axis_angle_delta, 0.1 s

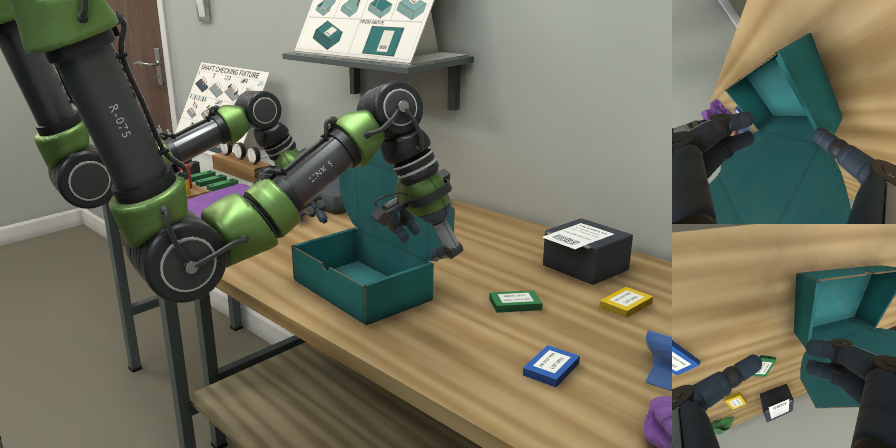R 558 -220 159, 27 35 -90, -11 94 33, 42, tips 0 -30 130, 12 29 131, -12 29 131. L 564 104 121, 11 -70 -70, 54 64 -55, 61, tips 0 39 137, 12 -39 139, -12 -39 138. Base. Camera -68 -1004 575, 48 80 -35, 85 -53 -4

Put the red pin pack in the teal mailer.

right position: 3.0 -4.8 -1.6; rotation: -0.76 0.37 -0.53 1.9; gripper: 5.6; thumb: 0.0 -0.9 0.8; index: 0.0 0.8 0.7; middle: 0.0 0.7 0.7
left position: 2.6 5.7 -2.2; rotation: 0.72 -0.37 -0.58 12.0; gripper: 6.7; thumb: 0.0 0.3 0.5; index: 0.0 -0.2 0.5; middle: 0.0 -0.2 0.5
base: 0.0 0.0 0.0
